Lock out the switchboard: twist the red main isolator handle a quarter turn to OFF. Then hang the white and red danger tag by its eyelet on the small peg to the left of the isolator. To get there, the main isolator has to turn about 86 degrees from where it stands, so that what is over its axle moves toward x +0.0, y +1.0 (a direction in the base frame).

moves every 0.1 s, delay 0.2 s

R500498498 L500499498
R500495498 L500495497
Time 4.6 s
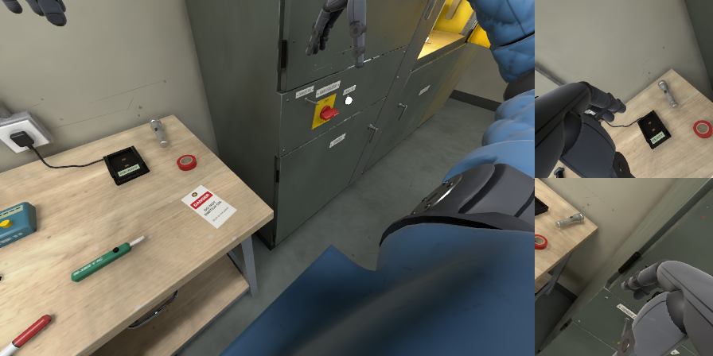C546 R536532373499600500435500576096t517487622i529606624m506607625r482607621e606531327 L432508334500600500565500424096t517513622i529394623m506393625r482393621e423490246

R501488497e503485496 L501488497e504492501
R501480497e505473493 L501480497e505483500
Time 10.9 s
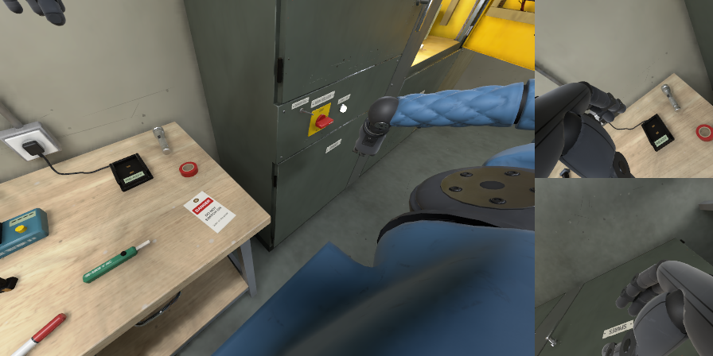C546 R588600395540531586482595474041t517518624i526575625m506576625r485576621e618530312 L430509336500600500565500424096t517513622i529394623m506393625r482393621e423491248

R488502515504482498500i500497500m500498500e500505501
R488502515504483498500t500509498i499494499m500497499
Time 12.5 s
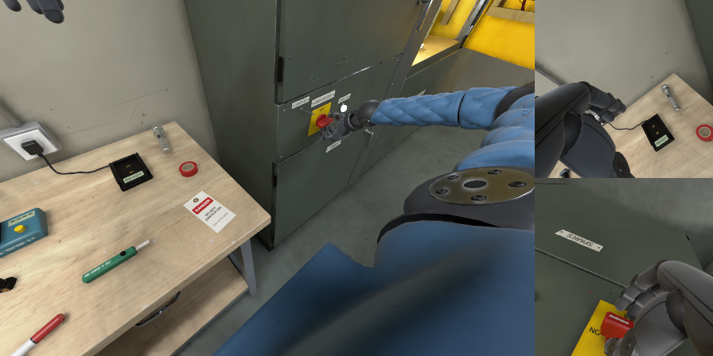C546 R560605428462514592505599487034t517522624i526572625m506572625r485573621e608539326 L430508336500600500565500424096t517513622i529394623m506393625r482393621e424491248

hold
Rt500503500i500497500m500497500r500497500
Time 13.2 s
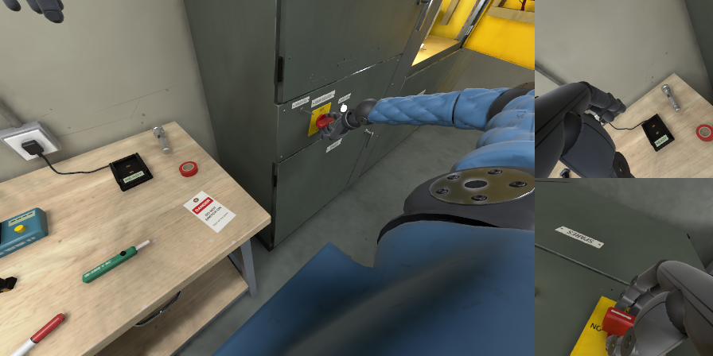C546 R559605429462514592505599487026t517526624i525568625m506568625r485569621e607540327 L430508336500600500565500424096t517513622i529394623m506393625r482393621e424491248

R499497499t500504500i500495500m500495500r501494499
Rt500504500i500495500m500495500r501494500
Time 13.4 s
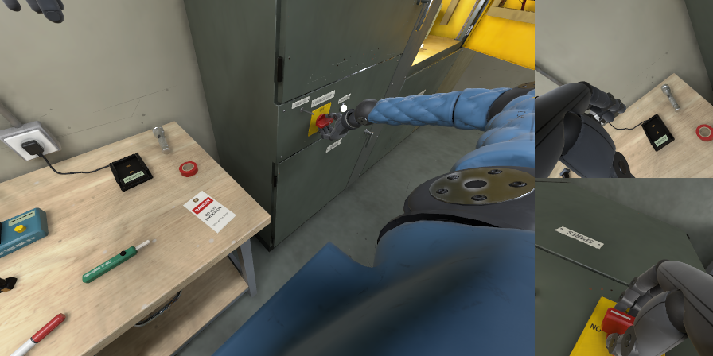C546 R559605429462514591505599487021t517528624i525565625m506565625r486567622e607540327 L430508336500600500565500424096t517513622i529394623m506393625r482393621e423491248

Rt500504500i499495500m500499500r501494500
Rt500501499i500499499m500499499r500499500
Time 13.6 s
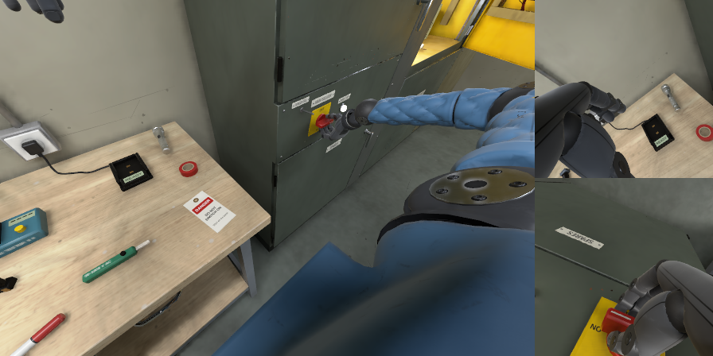C546 R559605429462514592505599487016t517530624i525563625m506562625r486563621e607540327 L430508336500600500565500424096t517513622i529394623m506393625r482393621e423491248

Rt501512496i500494497m500496498r500497499
Rt502523491i499487495m500492497r500495498
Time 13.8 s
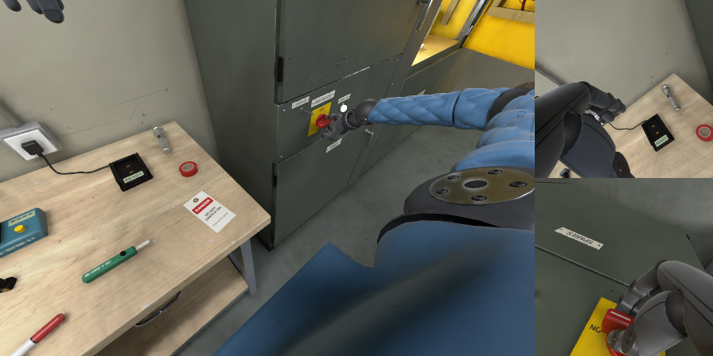C546 R559606429462514591506599487014t517531624i525561625m506561625r486561622e607540327 L430508336500600500565500424096t517513622i529394623m506393625r482393621e423491248

Rt503530488i499483494m500490496
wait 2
Rt504528488i499483493m500490496r500494498
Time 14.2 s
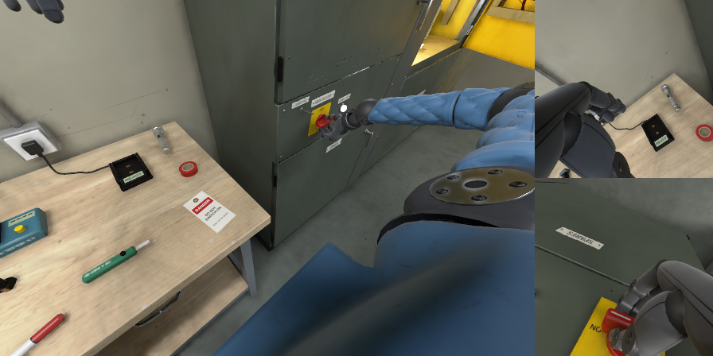C546 R559605429462514591506599487010t517533623i525560624m506560625r486561621e607540327 L430508336500600500565500424096t517513622i529394623m506393625r482393621e423491248

hold
R499498499501500500500
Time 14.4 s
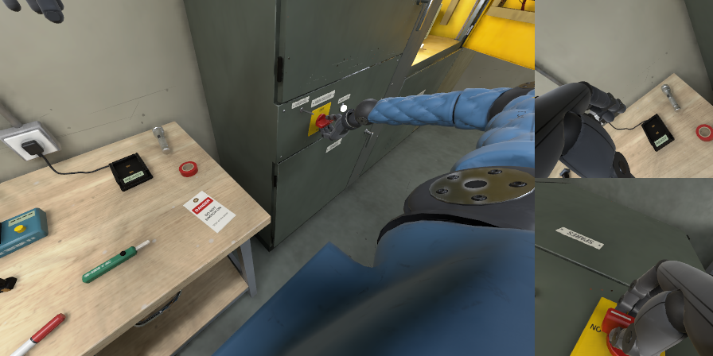C546 R559605429462514591506599487010t517534623i525560625m506560625r486561621e607540327 L430508336500600500565500424096t517513622i529394623m506393625r482393621e423491248

R499497499503500497500
R499497499506500494500
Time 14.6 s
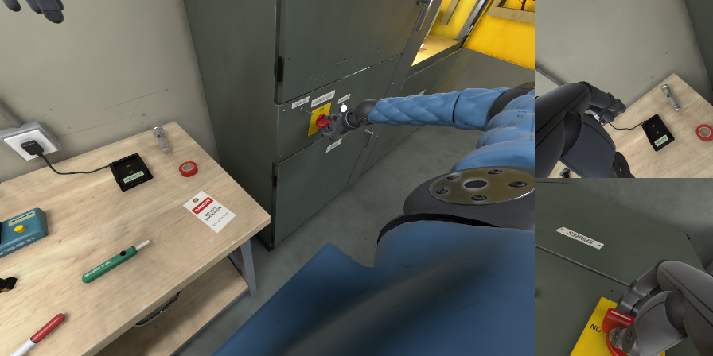C546 R559605429462514591506599487010t517534623i525560625m506560625r486561621e607540327 L430508336500600500565500424096t517513622i529394623m506393625r482393621e423491248

R499497499508500491500
R499496499510500488500
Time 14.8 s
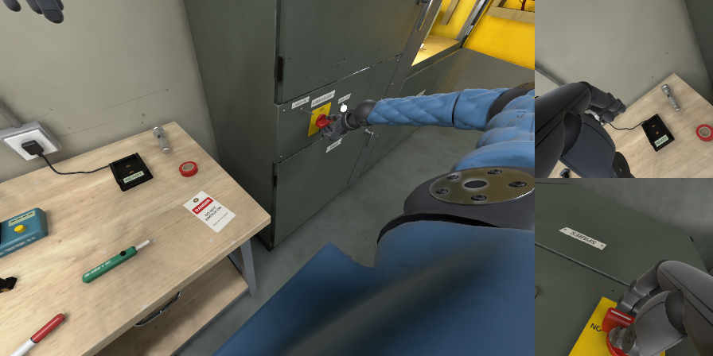C546 R559605429462513592509599490010t517534623i525560625m506560625r486560621e607540327 L430508336500600500565500424096t517513622i529394623m506393625r482393621e423491248

R499496499512501487500
R499495499512500487500t501527488i498480492
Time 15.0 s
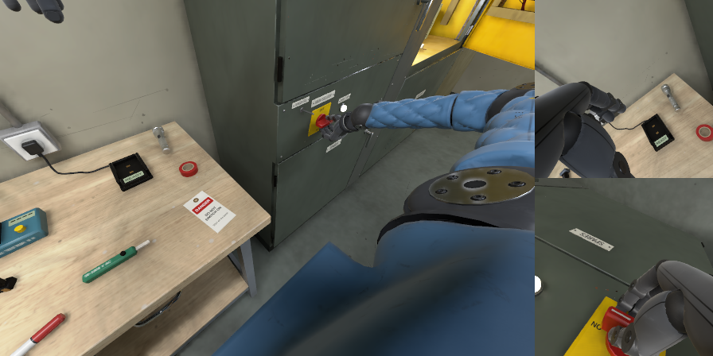C546 R559605429463510592517599496010t519534623i525561625m506559625r486558620e607541327 L430508336500600500565500424096t517513622i529394623m506393625r482393621e423491248

R499494499512500486500
R499494499513500486500
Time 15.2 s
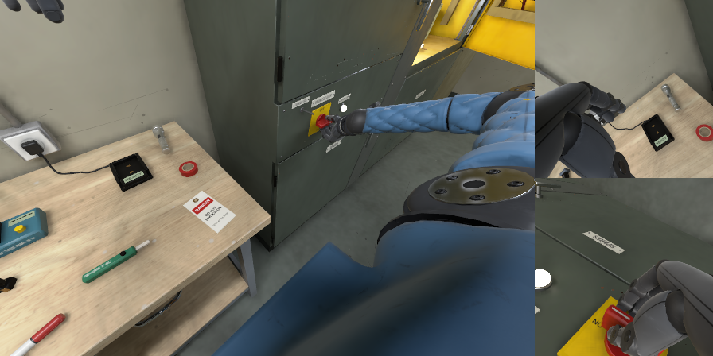C546 R559605429464506593526596504010t520535623i525563625m506559624r487556620e606542328 L430508336500600500565500424096t517513622i529394623m506393625r482393621e423491248

R499493499514500486500t498526489i498479493m500493497r500499500
R499492499514500485500
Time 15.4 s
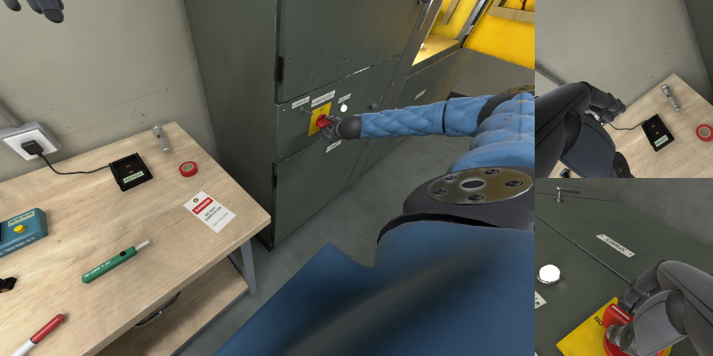C546 R559605428465502594536593511009t521535623i525564625m506558624r487555619e605543328 L430508336500600500565500424096t517513622i529394623m506393625r482393621e423491247

R500492499514499485500
R499492499514499485500t495524489i498477492m500494498r500499500
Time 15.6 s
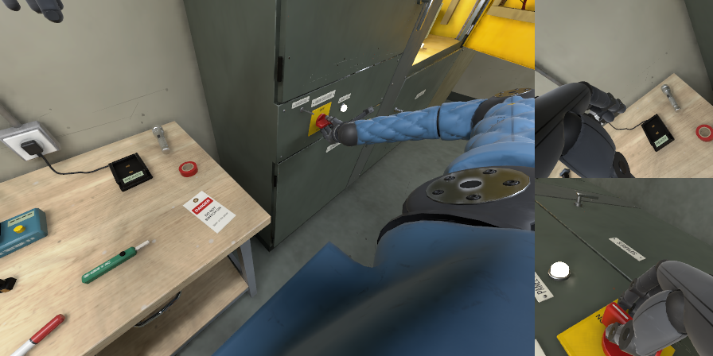C546 R559605428465497594544588519009t523536623i525565626m506557624r487555619e604544329 L430508336500600500565500424096t517513622i529394623m506393625r482393621e423491247

R499494498513500485500t495524489i498476491m500493497
R498497499513500485500
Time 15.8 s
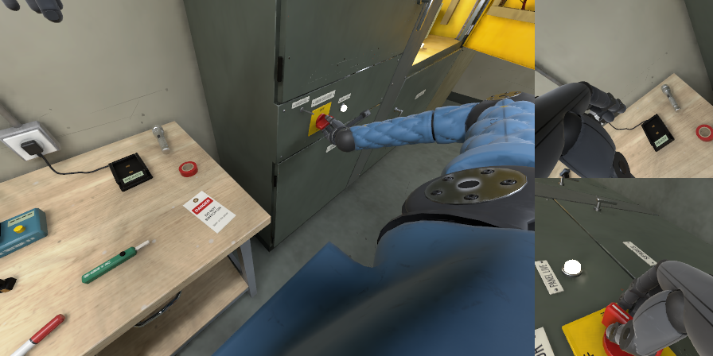C546 R559604428464492593553580527009t521536623i525564626m506559624r487555620e603546330 L430508336500600500565500424096t517513622i529394623m506393625r482393621e423491247

R498497498513499486500
R498497498512499486500e489511507
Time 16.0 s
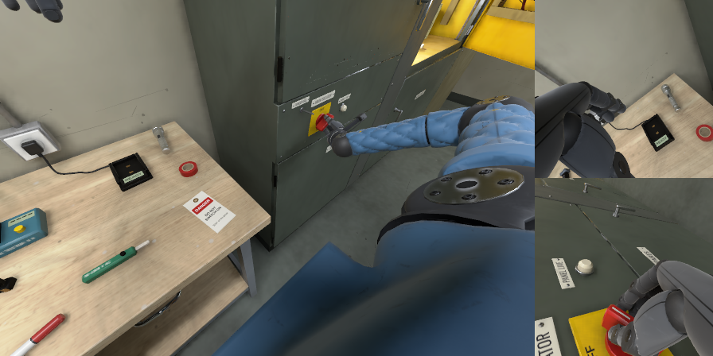C546 R559604428463488592561571534010t519535623i525563625m506560625r487556620e602548331 L430508336500600500565500424096t517513622i529394623m506393625r482393621e423491247

R498498498512500486500
R497498498512500486500
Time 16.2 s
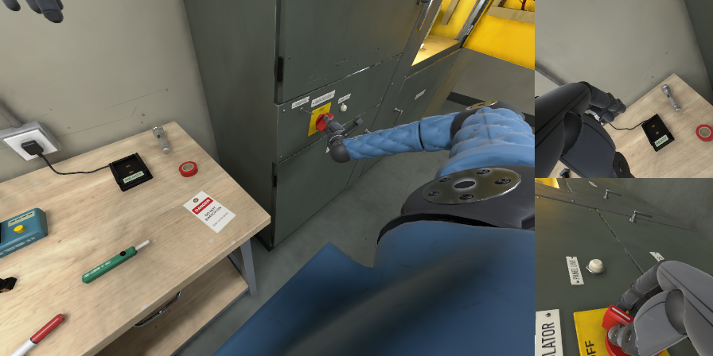C546 R558603428461483591568561541010t518535623i525563625m506559625r487556620e600551332 L430508336500600500565500424096t517513622i529394623m506393625r482393621e423491247

R497498498512500486500r500496499
R497499498512500486500
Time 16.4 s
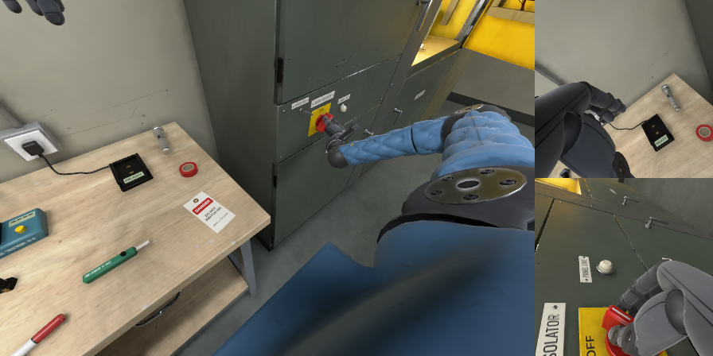C546 R558604428459479589574550545010t518535623i525563625m506559625r487556620e598553334 L430509336500600500565500424096t517513622i529394623m506393625r482393621e423491248

R497499498512500485500
R497499498511500485500
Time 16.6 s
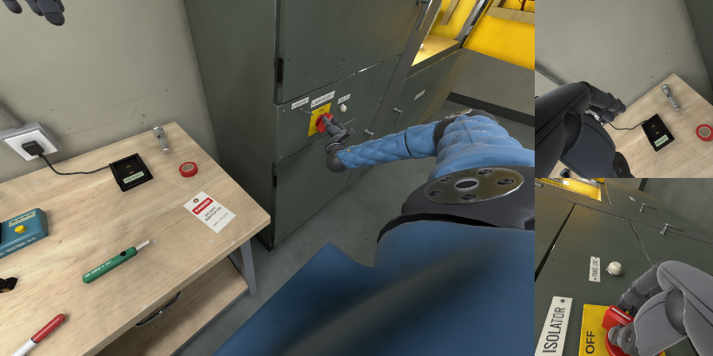C546 R558603428457476587578538549010t518535623i525562625m506559624r487555620e596556334 L430509336500600500565500424096t517513622i529394623m506393625r482393621e423491248

R497499498511500487500
R497500498510499488500
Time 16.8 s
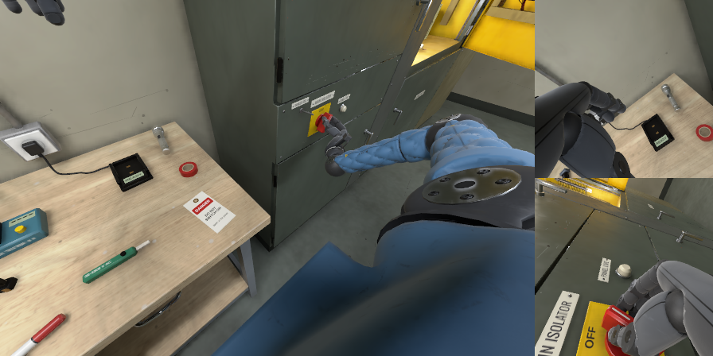C546 R557603427455473585582525552010t518534623i525562625m506559624r487555620e594559335 L430509336500600500565500424096t517513622i529394623m506393625r482393621e423491248

R497500498508499490500
R497500498506500492500t498520492i499484494m500495498
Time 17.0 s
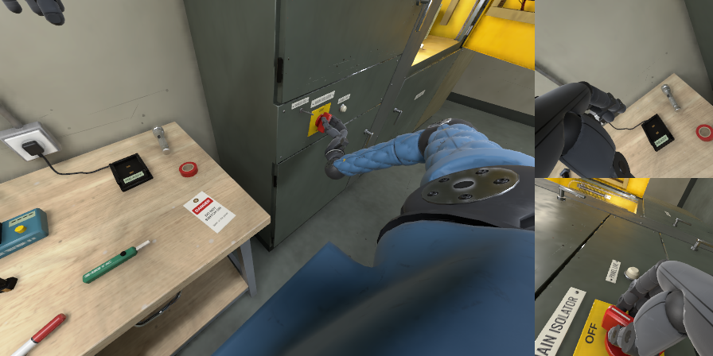C546 R557603427452470583584513553010t518534623i525562625m506559624r487555620e592562336 L430509336500600500565500424096t517513622i529394623m506393625r482393621e423491248

R497500498503500495500t499507498i500495499m500498500r500499499
R498501499t502501500i500503501m500501500r500498499
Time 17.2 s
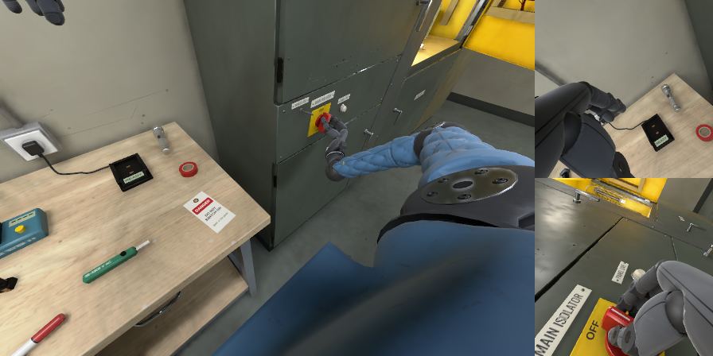C546 R557603427450469581584504554010t518533623i525561625m506559624r487556620e591564336 L430509336500600500565500424096t517513622i529394623m506393625r482393621e423491248

Rt502500500i500504501r500498499
Rt502500500i500504500m500502499r500499499
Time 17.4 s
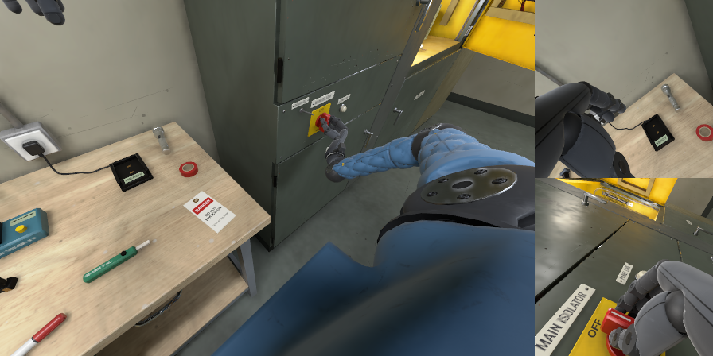C546 R557603427449469580584500554012t516532623i525560625m506560625r486558621e590565336 L430509336500600500565500424096t517513622i529394623m506393625r482393621e423491248

Rt501500500i500504500m500502500r500500499
Rt501496500i501506500m500506500r500504499
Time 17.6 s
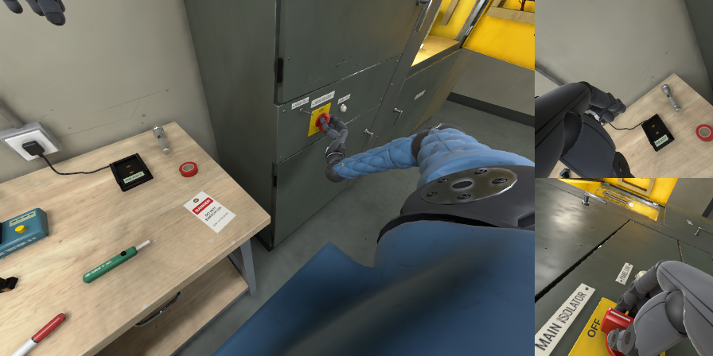C546 R557603427449469580584500554015t518531624i525563626m506560625r486558621e590565336 L430509336500600500565500424096t517513622i529394623m506393625r482393621e423491248

Rt500494499m500507500r499506500
Rt499494500i500502500m500505500r499509501
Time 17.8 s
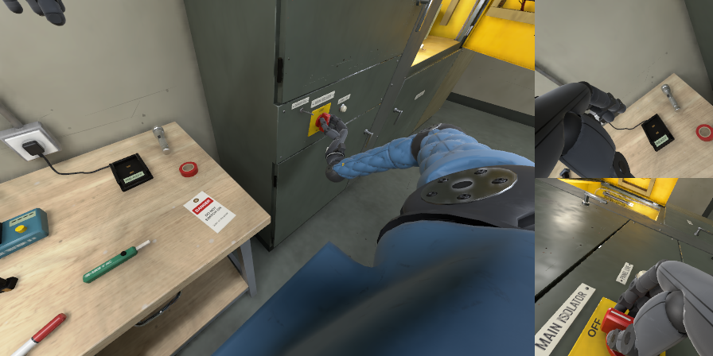C546 R557603427449469580584500554017t518530624i525565625m506562625r486559620e590565336 L430509336500600500565500424096t517513622i529394623m506393625r482393621e423491248

Rt499497500i500500499r499511501
R500500499t499500500r499510501
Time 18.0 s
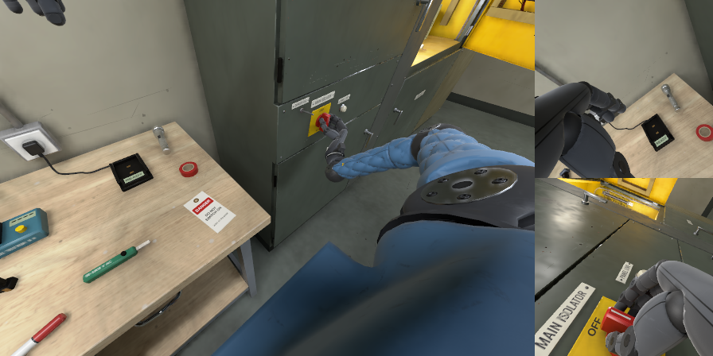C546 R557603427449469580584501554025t518526623i525569626m506567624r486562619e590565336 L430509336500600500565500424096t517513622i529394623m506393625r482393621e423491248

Rt499501500r500504501
Rr500498500
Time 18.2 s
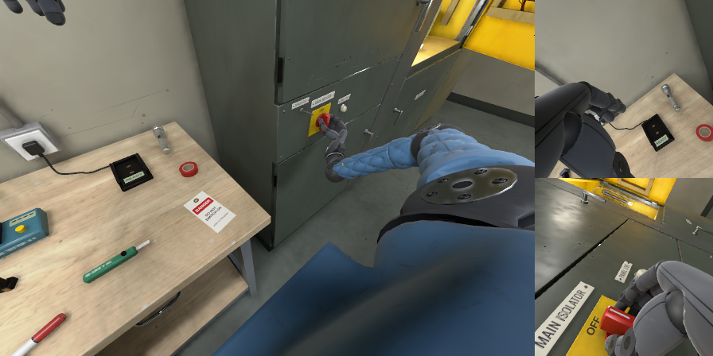C546 R557603427449469580584501554027t518524623i525568625m506568625r485569620e590565336 L430509336500600500565500424096t517513622i529394623m506393625r482393621e423491248

hold
Rt499501500r500497500
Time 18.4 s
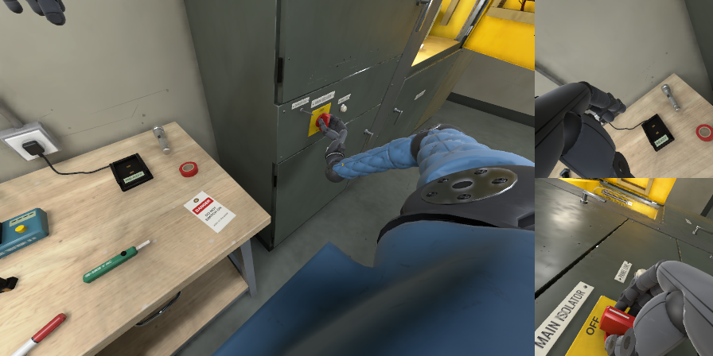C546 R557603427449469580584501554027t518525623i525568625m506568625r485572621e590565336 L430509336500600500565500424096t517513622i529394623m506393625r482393621e423491248

R501498498t498498500i500503500m500503500r500502500 L500500498t500498501i500502501m500503500r500503500
R507498490r500502500 L501506499t500492502i499508501m500508500r501508500
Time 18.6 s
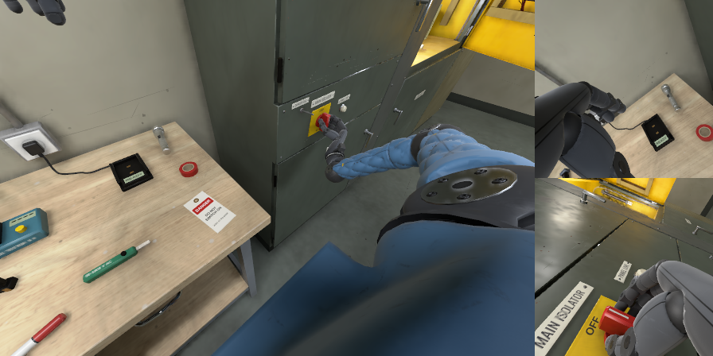C546 R557604427448469580584501554027t518525623i525568625m506568625r485569621e590565336 L430509336500600500565500424096t517513622i529394623m506393625r482393621e423491248

R514498481t499497500m500503500 L502512499t500489501i499511501m500512500r501512500
R519499471499499501500t501499500 L504517499t500489501i499512500m500512500r501512500
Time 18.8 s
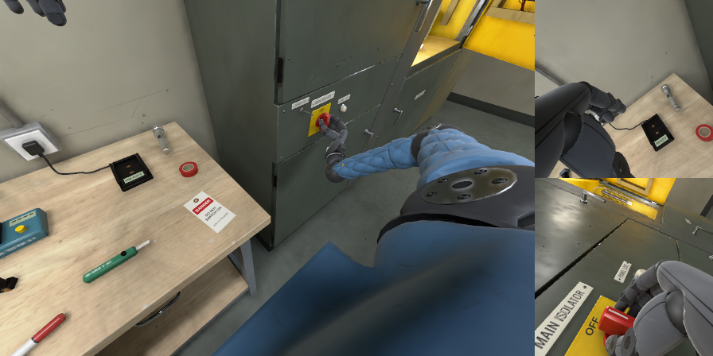C546 R557604426449469580584501554029t516524623i526570625m506569625r485570621e590565336 L431509336500600500565500424096t517511622i529395624m506395625r482395621e423491248

R518499463497497502500 L505521499t500488500i499511500m500512500r501512500
R508501460492494504500 L506526500500501500500t500488500i499512500m500512500r501512500
